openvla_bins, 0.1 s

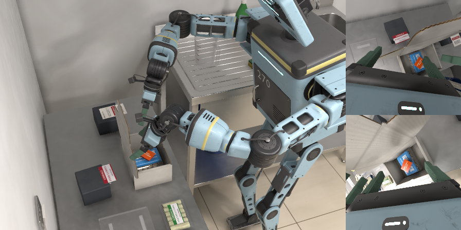R -120 10 1651, -29 91 30, 2 -31 95, 109. L -125 108 1488, -60 50 62, 21 -66 72, 110. Base. Camera 1329, 0 -75 -67

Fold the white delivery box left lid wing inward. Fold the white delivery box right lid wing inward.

121 119 124 137 107 126 253 128 128 128 128 128 128 255 128 128 128
